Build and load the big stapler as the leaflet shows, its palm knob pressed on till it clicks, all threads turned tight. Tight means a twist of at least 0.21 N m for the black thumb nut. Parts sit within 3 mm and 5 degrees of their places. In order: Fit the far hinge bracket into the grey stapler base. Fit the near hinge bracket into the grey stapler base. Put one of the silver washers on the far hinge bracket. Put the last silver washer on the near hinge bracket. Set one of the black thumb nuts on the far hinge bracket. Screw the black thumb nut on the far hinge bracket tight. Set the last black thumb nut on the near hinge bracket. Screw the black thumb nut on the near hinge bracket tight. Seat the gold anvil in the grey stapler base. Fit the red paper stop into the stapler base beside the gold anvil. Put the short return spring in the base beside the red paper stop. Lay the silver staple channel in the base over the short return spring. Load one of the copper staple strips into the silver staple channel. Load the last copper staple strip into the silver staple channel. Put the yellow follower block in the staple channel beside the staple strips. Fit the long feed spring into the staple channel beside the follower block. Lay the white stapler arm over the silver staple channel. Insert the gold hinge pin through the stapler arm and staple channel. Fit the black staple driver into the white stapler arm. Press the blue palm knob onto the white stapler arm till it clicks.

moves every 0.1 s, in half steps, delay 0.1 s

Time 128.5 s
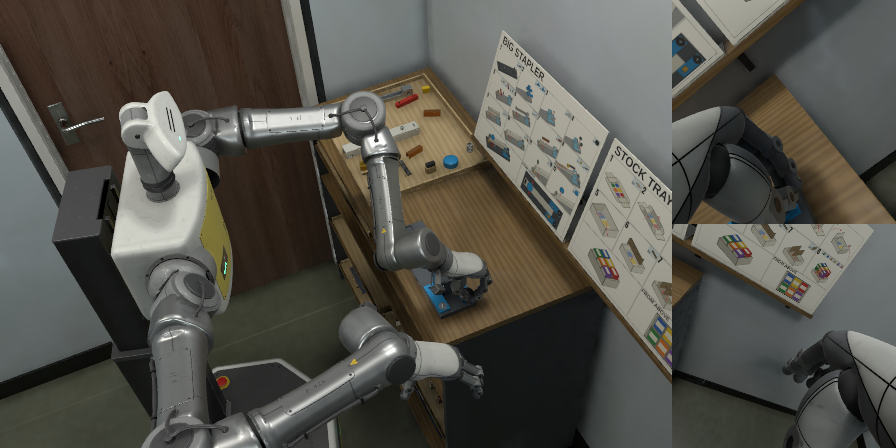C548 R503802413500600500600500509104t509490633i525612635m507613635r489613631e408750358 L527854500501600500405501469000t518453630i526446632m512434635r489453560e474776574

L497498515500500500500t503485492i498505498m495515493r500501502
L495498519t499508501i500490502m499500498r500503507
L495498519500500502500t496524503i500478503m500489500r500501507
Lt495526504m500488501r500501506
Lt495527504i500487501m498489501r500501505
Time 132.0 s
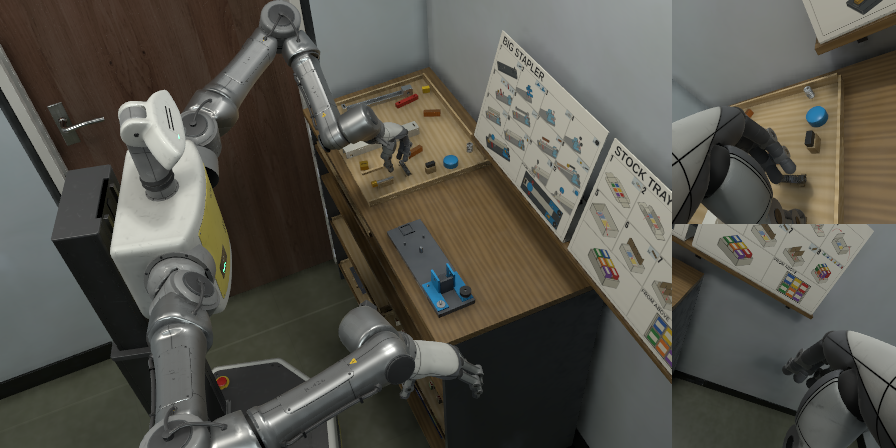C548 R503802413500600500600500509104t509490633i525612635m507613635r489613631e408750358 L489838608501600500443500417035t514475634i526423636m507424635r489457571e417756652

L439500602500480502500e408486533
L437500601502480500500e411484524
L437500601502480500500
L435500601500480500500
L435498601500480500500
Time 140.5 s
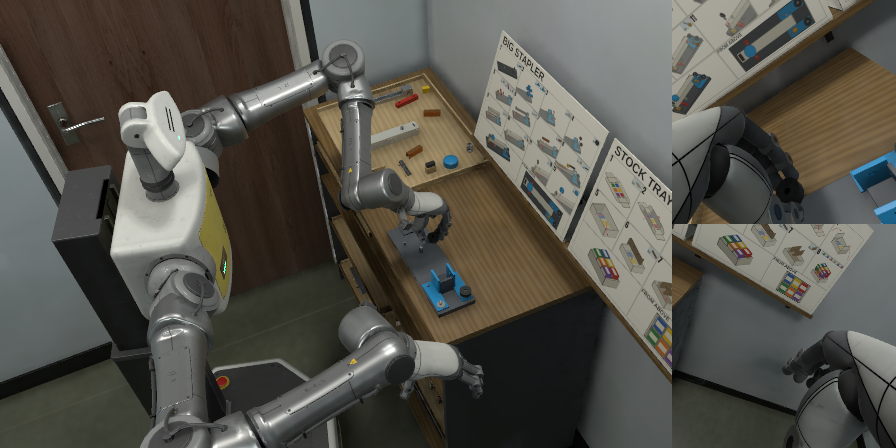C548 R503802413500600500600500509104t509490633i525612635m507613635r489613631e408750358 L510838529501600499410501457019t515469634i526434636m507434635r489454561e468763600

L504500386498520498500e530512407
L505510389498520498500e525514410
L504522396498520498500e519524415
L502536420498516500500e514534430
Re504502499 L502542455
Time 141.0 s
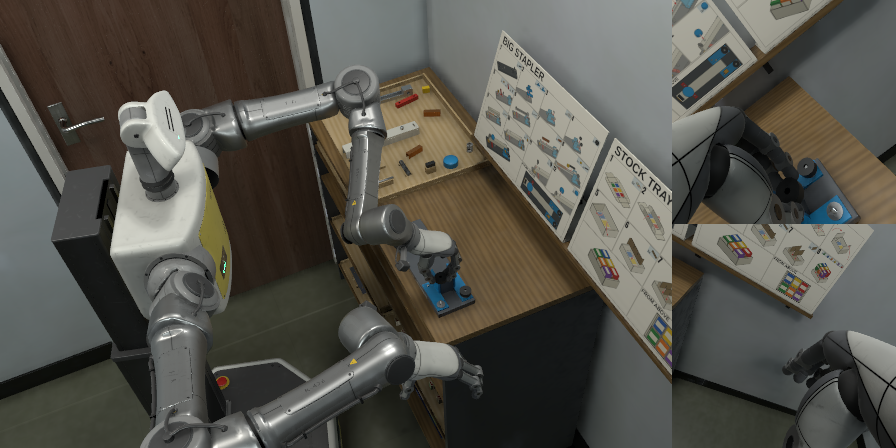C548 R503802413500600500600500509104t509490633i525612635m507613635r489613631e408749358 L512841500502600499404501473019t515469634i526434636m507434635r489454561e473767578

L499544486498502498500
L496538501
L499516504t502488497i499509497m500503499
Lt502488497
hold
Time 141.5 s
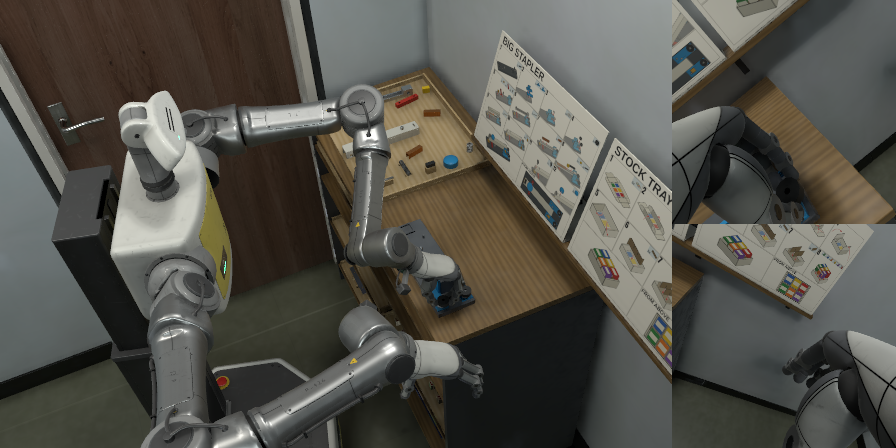C548 R503802413500600500600500509104t509490633i525612635m507613635r489613631e408750358 L512850496502600498403501475019t515469634i526434636m507433636r489454561e474774576

hold
hold
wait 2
L499498504
hold
hold
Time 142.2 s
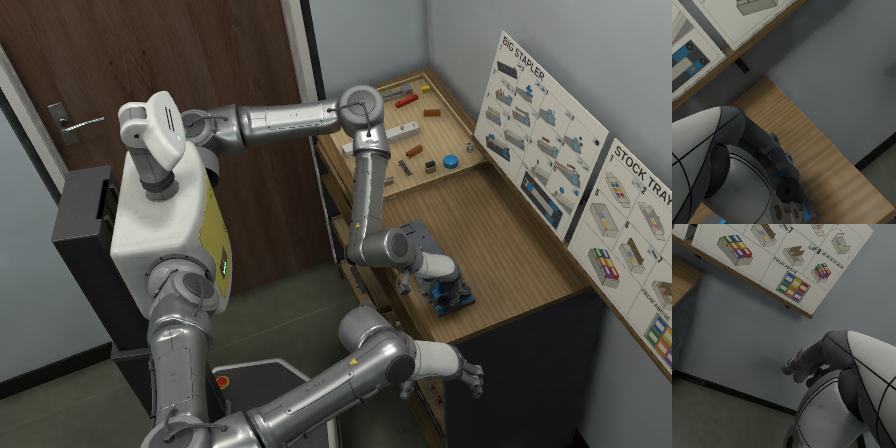C548 R503802413500600500600500509104t509490633i525612635m507613635r489613631e408750358 L512850496502600498403501475019t515469634i526434636m507433636r489454561e474774576

L496498503
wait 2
Le497544507
L498498500e492592512
L498500502500500500500t502487497i498510497e484620513
L498500502t503485496i497511496m500504498e477624506
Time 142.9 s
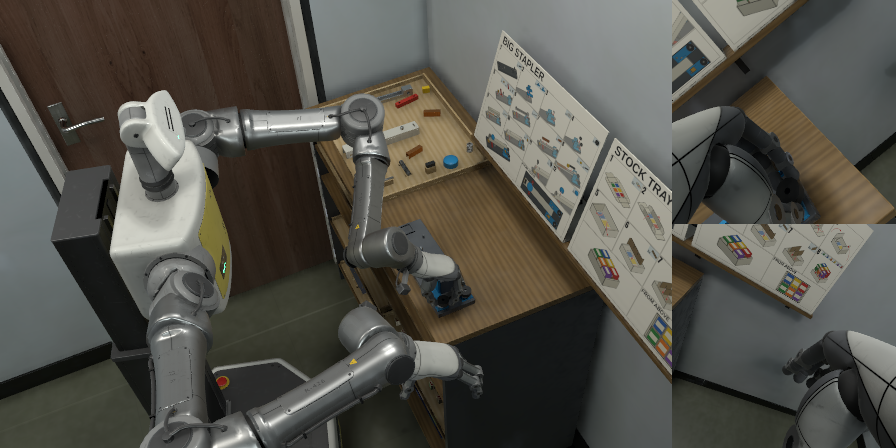C548 R503802413500600500600500509104t509490633i525612635m507613635r489613631e408750358 L512850496502600498403501475019t515469634i526434636m507433636r489454561e472788579

Lt503483495i497512496m500505498e471622495
Lt503482495e465620486
Lt503482495m500505498e461614476
Le456608467
Le452602458
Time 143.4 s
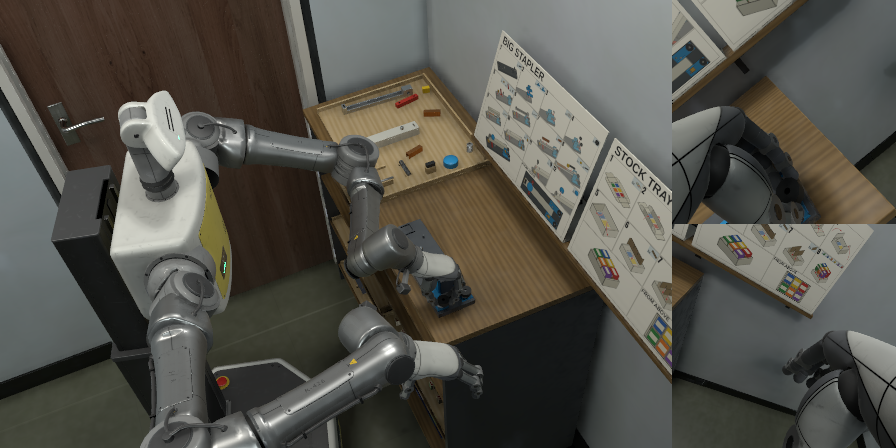C548 R503802413500600500600500509104t509490633i525612635m507613635r489613631e408750358 L512850496501600498403501476019t515469634i525434636m507433635r489454561e463817576

Le461576462
hold
Lt503485496i499511496m500504498
L498498502t502488497i499510497m500503499
hold
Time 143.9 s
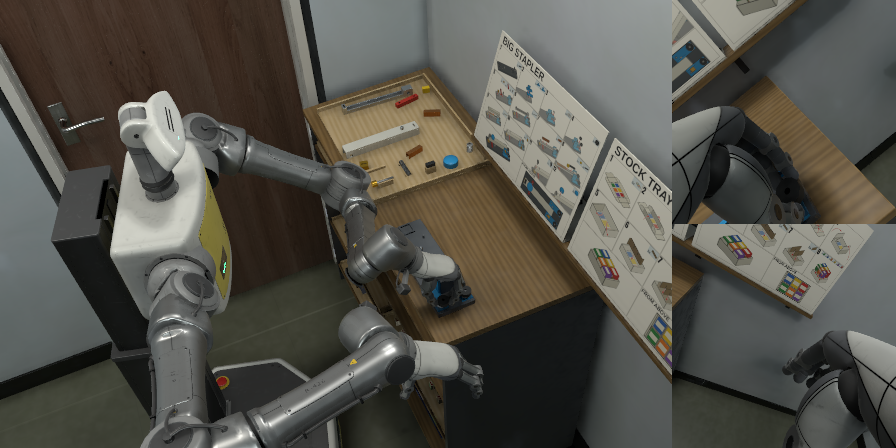C548 R503802413500600500600500509104t509490633i525612635m507613635r489613631e408750358 L512850496502600498403501475019t515469634i526434635m507433635r489454561e458826572

hold
L495498505
L492500510500498502500e505490507
L492500512501498504500e510484510
L494498511503500504500e510482510
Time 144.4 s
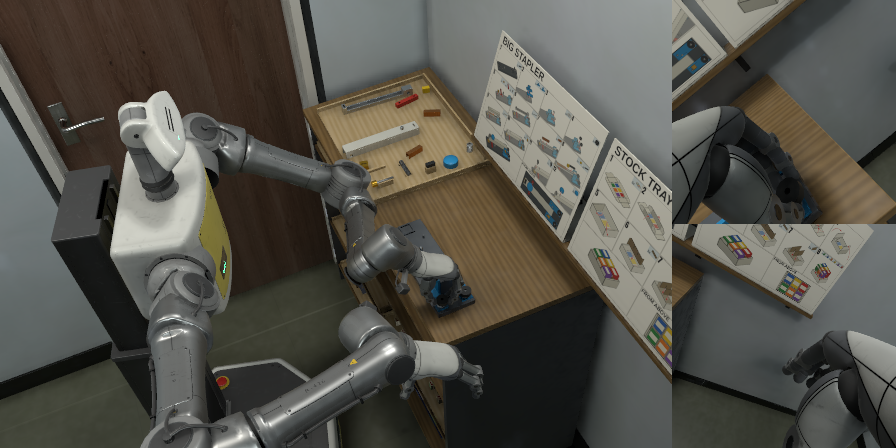C548 R503802413500600500600500509104t509490633i525612635m507613635r489613631e408750358 L511850498501600498403500475020t515469634i526434636m507433635r489454561e459825573

L496498509e507488505
L495500505500500502500e502494502
hold
L498498500
hold
L496498503
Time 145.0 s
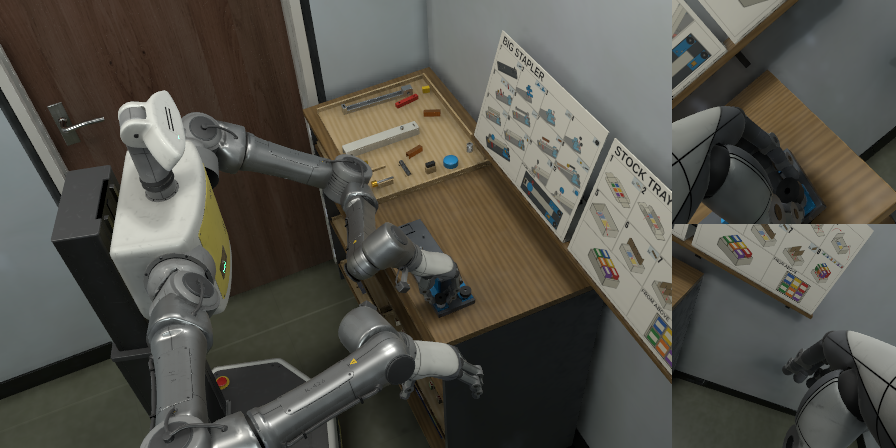C548 R503802413500600500600500509104t509490633i525612635m507613635r489613631e408750358 L511850498499600499403499475020t515469634i526434636m507433635r489454561e460824574

hold
L497500505
L499502504
L499502504
L499502504
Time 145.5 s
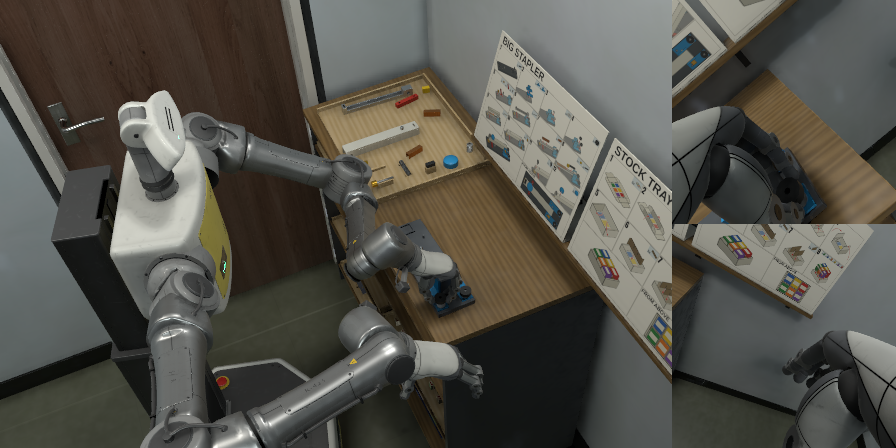C548 R503802413500600500600500509104t509490633i525612635m507613635r489613631e408750358 L511851499499600499403499475020t515469634i526434636m507433635r489454561e459824575

L498504502
L498506500
L498506500
L496508503t503486497i498511497
L496512503t503484496i498511496m500504499
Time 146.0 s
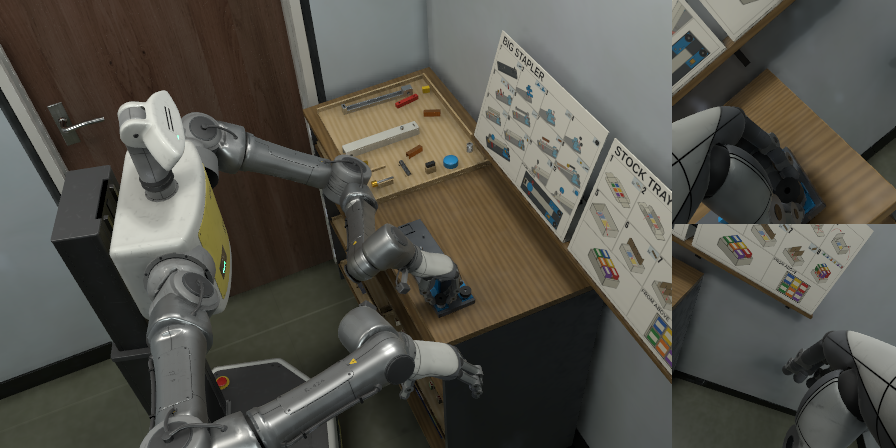C548 R503802413500600500600500509104t509490633i525612635m507613635r489613631e408750358 L511852499500600499403499475019t515469634i526434636m507433635r489454561e459825575

L496512503t504482495i498512496m500505499
hold
L498504502m500505498
L498502500
hold
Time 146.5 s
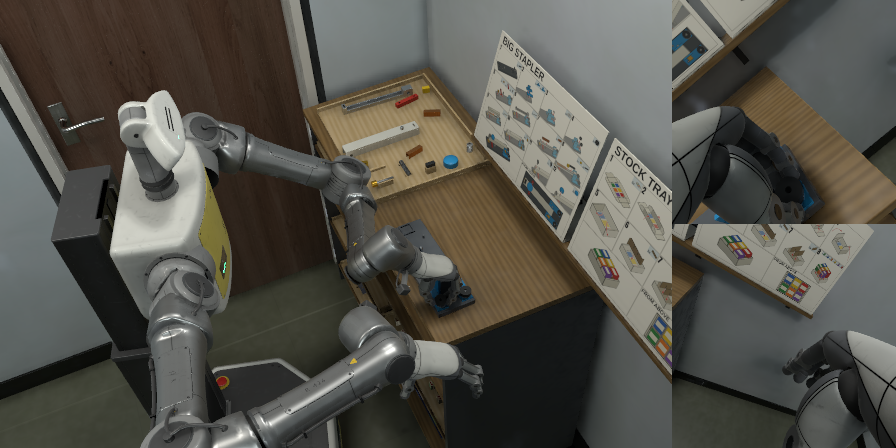C548 R503802413500600500600500509104t509490633i525612635m507613635r489613631e408750358 L511853499499600499403499475019t515469634i526434636m507433636r489454561e459825575

hold
L498498500
L498494502
L499494504
Lt504485496
L499498506t504488497i498510497m499503499
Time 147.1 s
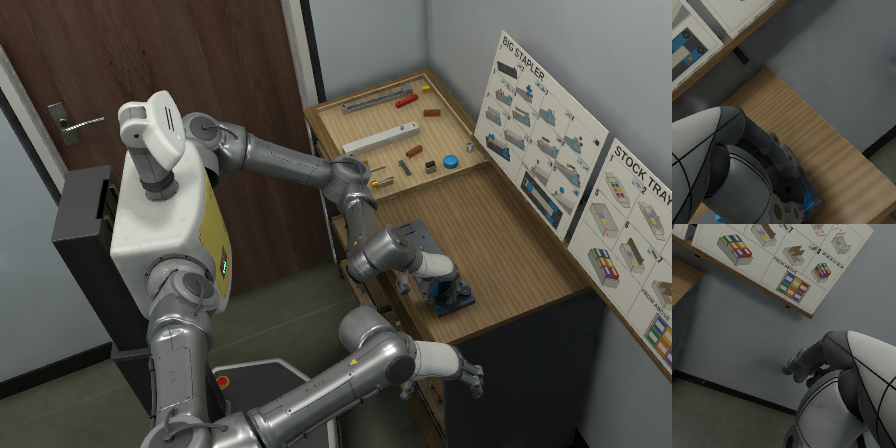C548 R503802413500600500600500509104t509490633i525612635m507613635r489613631e408750358 L511853499499600499403499475019t515469634i526434636m507433636r489454561e459825575

Lt504488497
Lt504488497
L499500504t504488497
Lt504488497
L498502502t504488497
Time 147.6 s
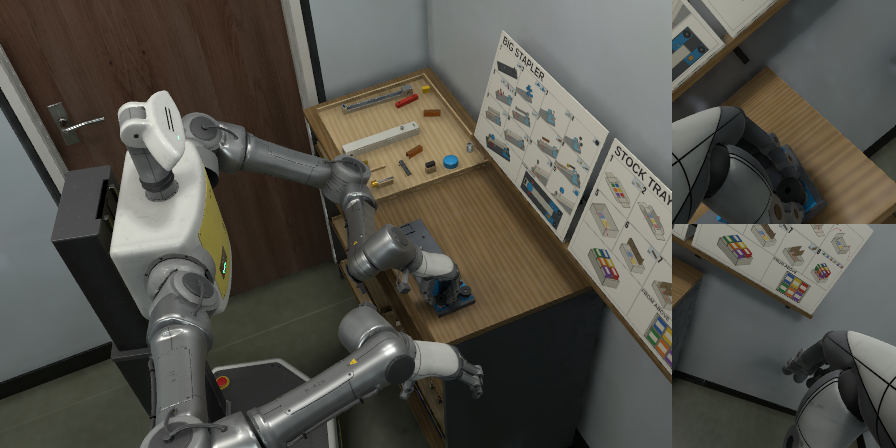C548 R503802413500600500600500509104t509490633i525612635m507613635r489613631e408750358 L511853500499600499403499475019t515469634i526434636m506433636r489454561e459825576

Lt504486496i498511496m500503498
Lt504484496m500504498
Lt504483495i498512496
Lt505482495
L498496502500502498500t505482495
L498496502500512498500t505482495i497512496
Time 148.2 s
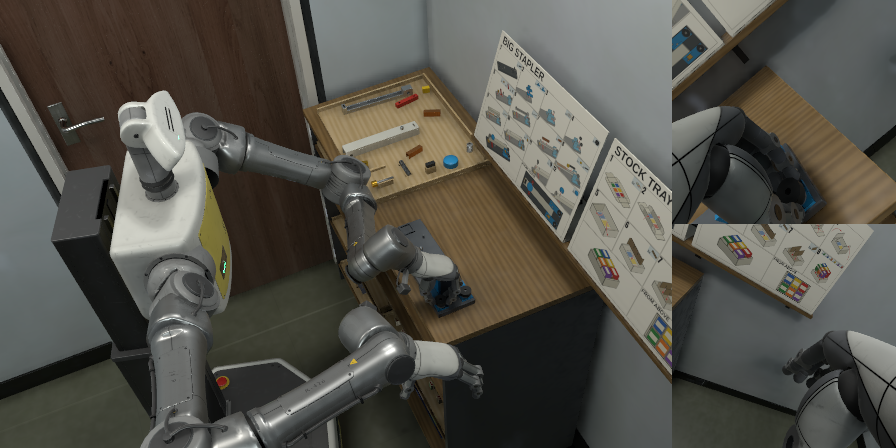C548 R503802413500600500600500509104t509490633i525612635m507613635r489613631e408750358 L511854500500600499403499475019t515469634i526434635m507434635r489454561e458825576

L498496502500524500500
L498496502500532500500
L499496504500534500500
L499496504500534500500e504482534
L498496502500532500500
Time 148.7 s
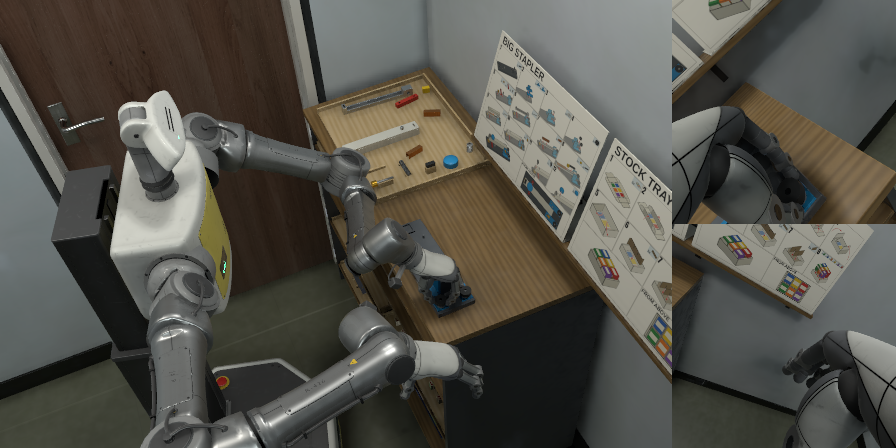C548 R503802413500600500600500509104t509490633i525612635m507613635r489613631e408750358 L511854500500600500400500500019t515469634i525434636m507434635r489454561e459823583

L498496502500522500500
hold
hold
L498498502
hold
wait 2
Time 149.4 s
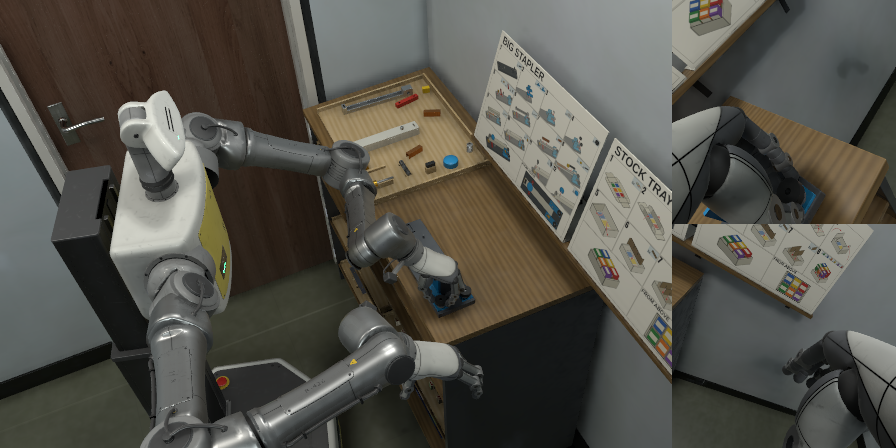C548 R503802413500600500600500509104t509490633i525612635m507613635r489613631e408750358 L511854500499600500400500510019t515470634i525434636m507434635r489454561e459822586

Lt504484496i498511496m500503499
Lt502493499i499505499m500501500
L499496504t500501500i500499500m500499500
hold
Li500499500m500499500
Lt500500499m500498500
Lt500501500i500498500m500497500
Lt499505500i500493500m500493500r500501502
Lt499506500i500492499m500492500r500502505
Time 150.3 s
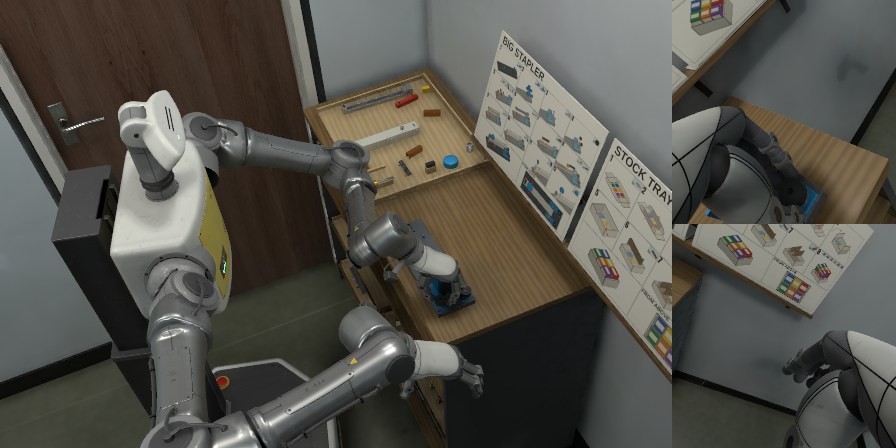C548 R503802413500600500600500509104t509490633i525612635m507613635r489613631e408750358 L511853500499600500400499510027t515473634i525429636m507430635r489454561e459822586

Lt499503500r500503507
Lt500499500i500498500r500501506
Lr500500505
hold
Lr500500502
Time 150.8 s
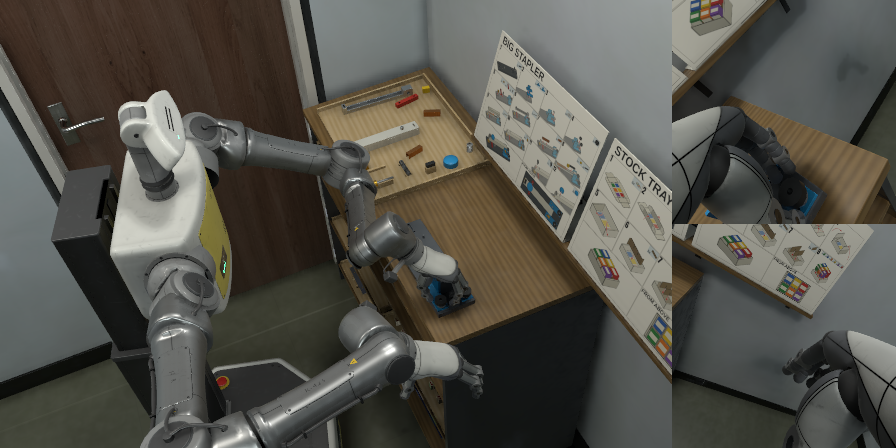C548 R503802413500600500600500509104t509490633i525612635m507613635r489613631e408750358 L511853500499600500400499510035t514475634i525424636m507424635r489456570e459822586

L496498503
L483498517
L462496535500504498500
L467496522
L489498486
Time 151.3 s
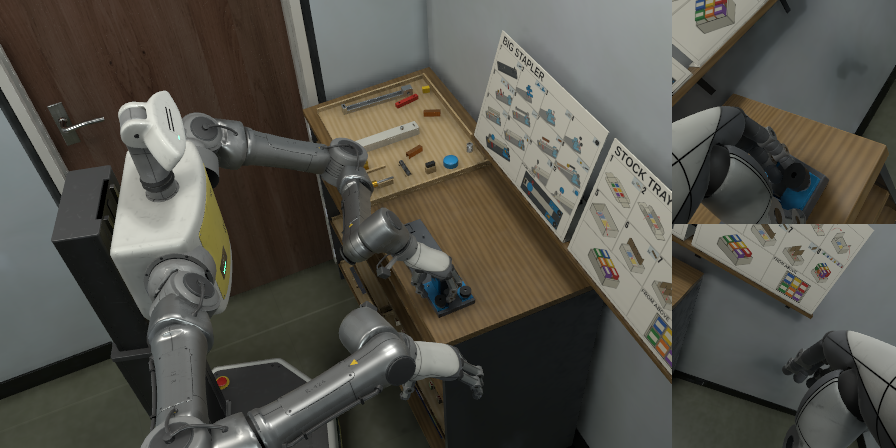C548 R503802413500600500600500509104t509490633i525612635m507613635r489613631e408750358 L507853504501600500401501511038t514475634i526416636m507424635r489456571e456823591

L494498454i500510499
L482498446i500511498
L509498458i499511498
L556500474m501510499e522474466
L562498503i500499501m501508499
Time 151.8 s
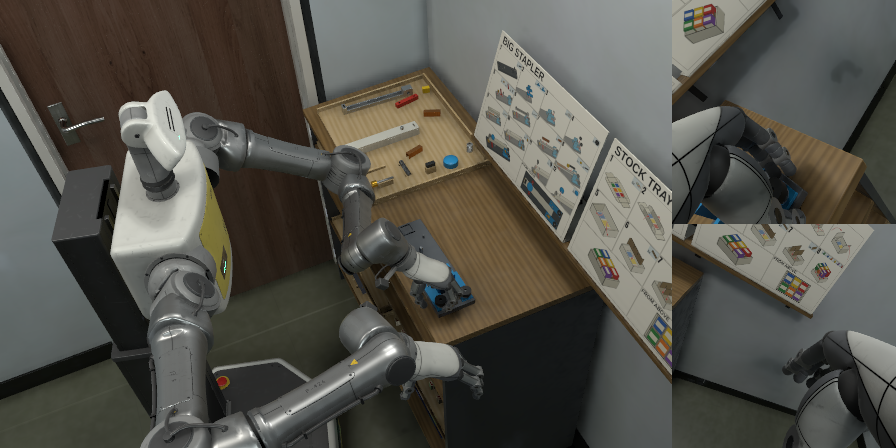C548 R502802413500600500600500509104t509490633i525612635m507613635r489613631e408749358 L511853494500600500401500512033t514475634i525428635m507423636r489456571e460822581

L526498534i500496501m500502500
L507498552m500499500
L517498562
L490500548t501491499
L441502531t502490499
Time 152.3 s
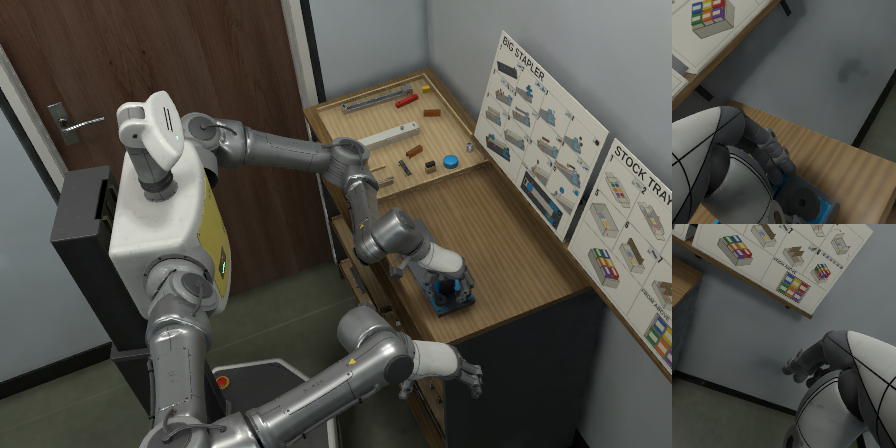C548 R502802413500600500600500509104t509490633i525612635m507613635r489613631e408750358 L514853503500600499401500512037t514477635i525424636m509424635r489456571e458821589

L436502507t501495499
L471498473t500501500e508500474
L489498449i500506499
L480498443i501510499
L506498454i500510498
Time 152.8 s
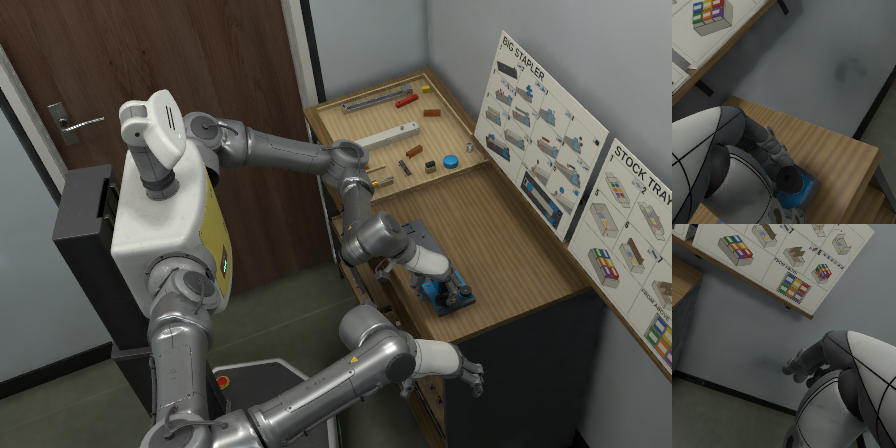C548 R503802413500600500600500509104t509490633i525612635m507613635r489613631e408749358 L507853498500600500401500511040t514474634i526422636m506415637r489456571e458823585

L556500472i500505499m501510498
L562498503i500499500m500508498
L526498534m500502500
L505498552i500498501m500499500
L515498560e494490546
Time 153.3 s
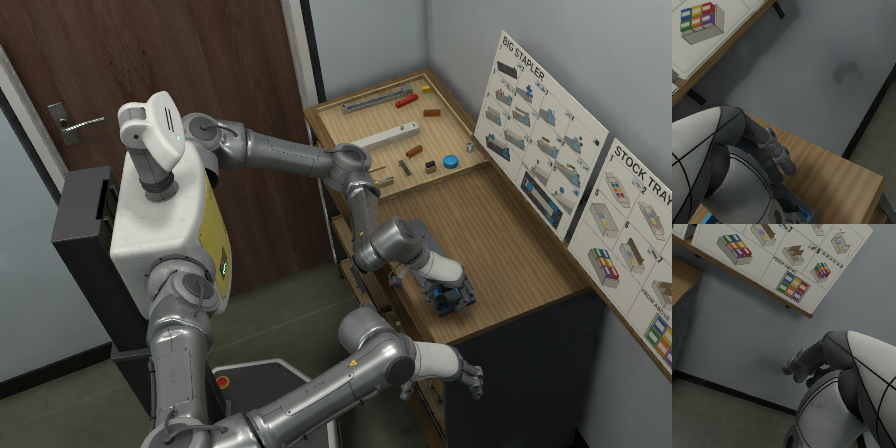C548 R502802412500600500600500509104t509490633i525612635m507613635r489613631e408750358 L514853498500600500401500512040t513481635i526424635m507425635r489456571e459821585

L490498548t501492499
L441500531t501491499
L435502500t501496500
L470498469t500500501
L488498447t500502500
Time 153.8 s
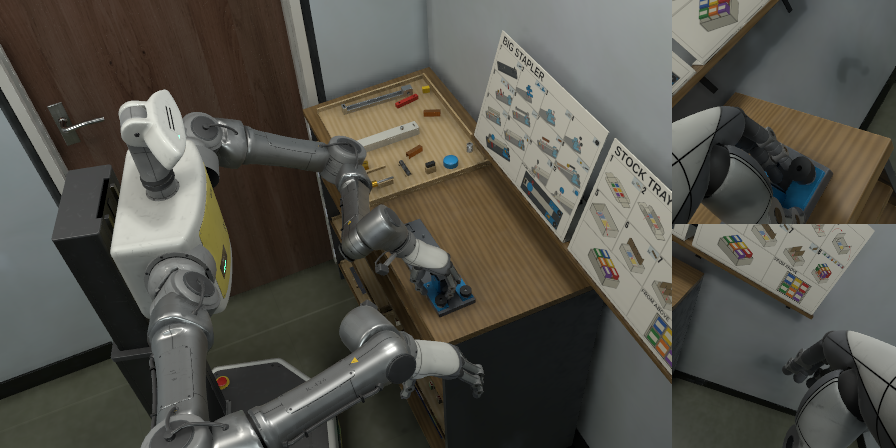C548 R503802413500600500600500509104t509490633i525612635m507613635r489613631e408749358 L507853504501600500401501511037t515473634i525416637m507424635r489456571e457823590

L480500443i501510498
L506498454i500510498
L556498472i500504499m500510498e522474466
L562496505i500499500m500508498
L527498536i500497501m500502500
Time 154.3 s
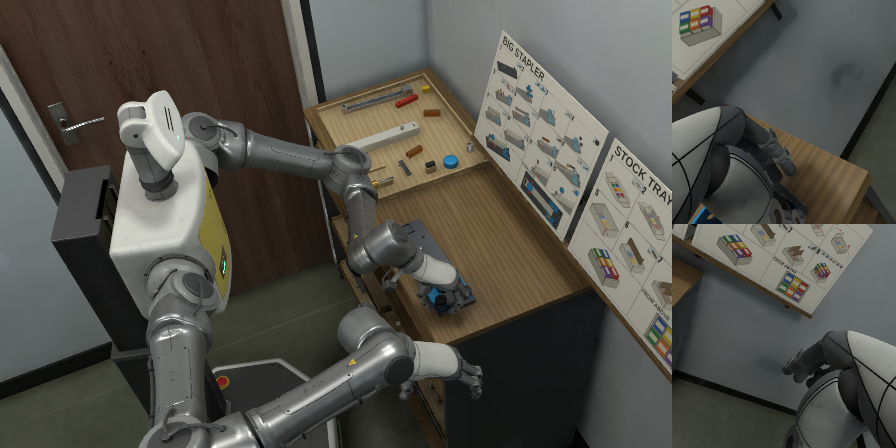C548 R502802412500600500600500509104t509490633i525612635m507613635r489613631e408749358 L514853494500600500401500512033t514475634i526426635m507424635r489456571e461820581

L505500552
L517498558t501496500m500499500
L490500546t501492500m500499500
L440500529t501491500
L435502500t501496500m499497502
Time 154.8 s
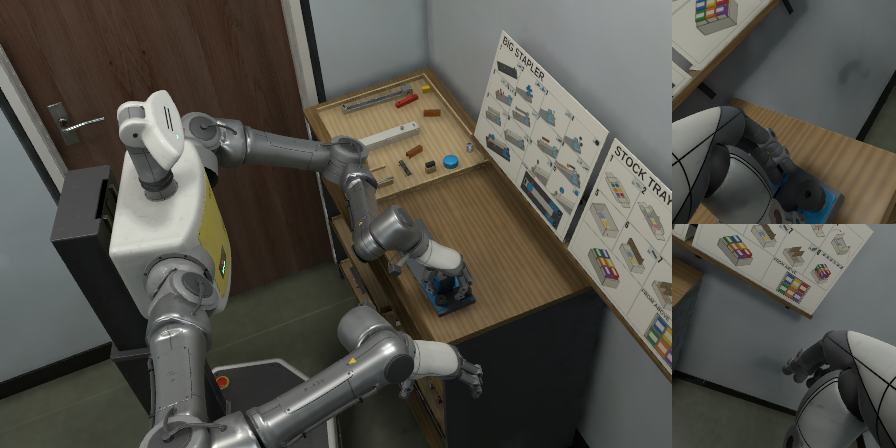C548 R503802413500600500600500509104t509490633i525612635m507613635r489613631e408750358 L510853505500600499401500512034t515474634i526424636m507424635r489456571e457823591

L470498471t500501500m500499501e508500474
L487498450i500506499
L480498443i500510499
L508498454i500510499m500503499
L556498472i500505499m501511497
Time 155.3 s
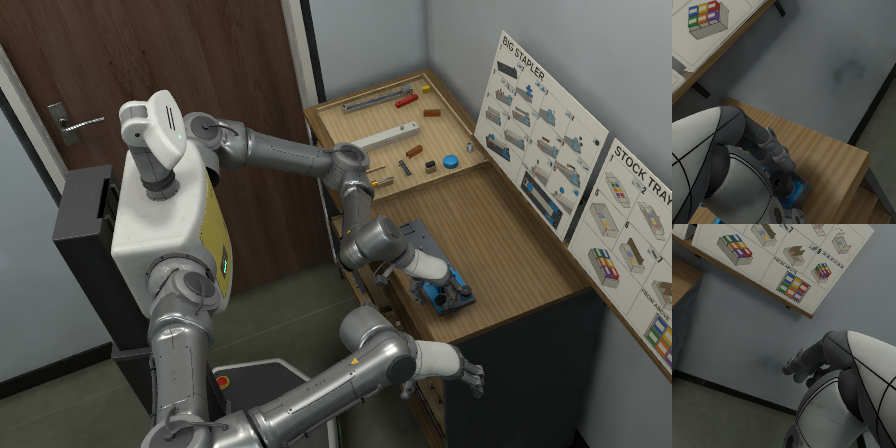C548 R503802413500600500600500509104t509490633i525612635m507613635r489613631e408749358 L507854495500600500401500511037t514475634i526425636m507418637r489456571e459823583

L562498503i500499500m500508498
L526498534m500501500
L507498552
L515498560t501496499e494492546
L488500549t501492499
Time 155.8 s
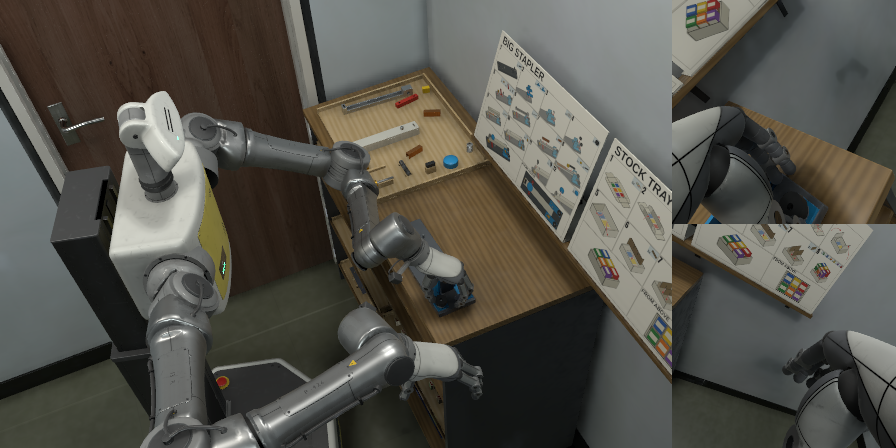C548 R502802413500600500600500509104t509490633i525612635m507613635r489613631e408750358 L515853501500600499401500512040t513481635i526424635m507426635r489456571e459821587

L441500531t502491499
L435502500t501496500m499496501
L472498468t500499500m500499500
L488500447t500501500
L480498443i501509499
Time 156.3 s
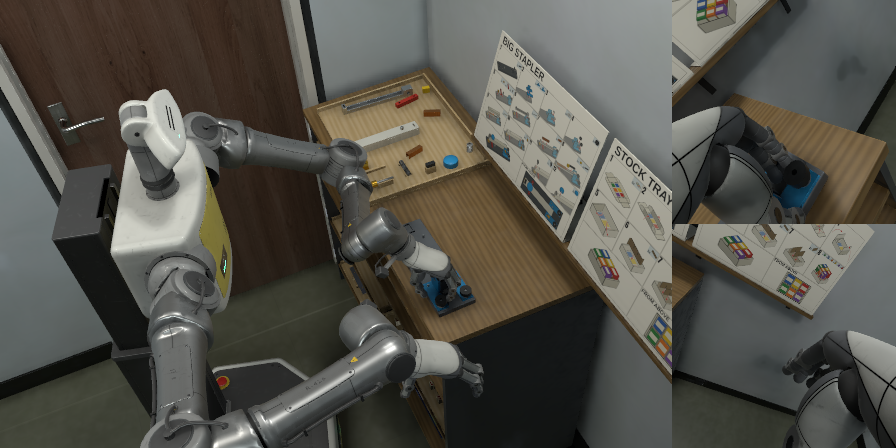C548 R503802413500600500600500509104t509490633i525612635m507613635r489613631e408749358 L507854501501600500401501511038t515473634i526418636m506421636r489456571e457824587

L506498456t500501500i500509498e517488460
L556498472t500501500i500504499m501510498
L562498503i500499500m500508498
L526498534m500502500
L505498552m500499500
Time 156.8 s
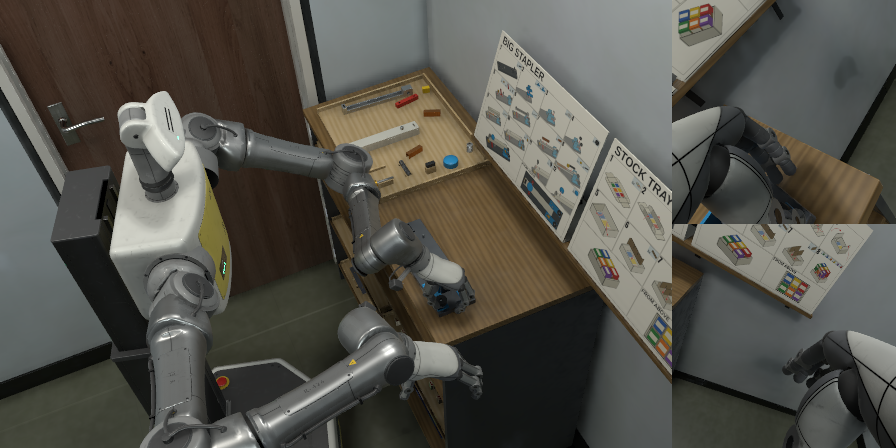C548 R503802412500600500600500509104t509490633i525612635m507613635r489613631e408750358 L514854496499600500401499512037t514478634i526425635m507425635r489456571e460821582

L515498560
L490500546t501492499
L441500531t502491499e482512534
L435502500t501496500m499497502
L470498471t500500501
